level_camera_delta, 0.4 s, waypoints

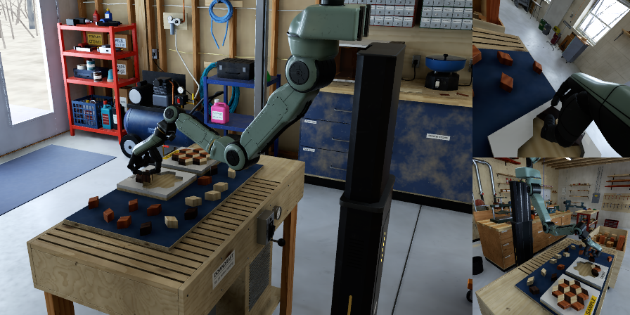R -349 737 1746, 1 100 -3, -100 1 -9, 13, tips 22 33 129, 23 77 130, 8 54 76, -13 51 67. Base. Camera 827, 0 36 93, 100 0 0

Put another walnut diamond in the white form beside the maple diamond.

R503501504501501499487t500506497i501493497m500500500r500499501 B500500500
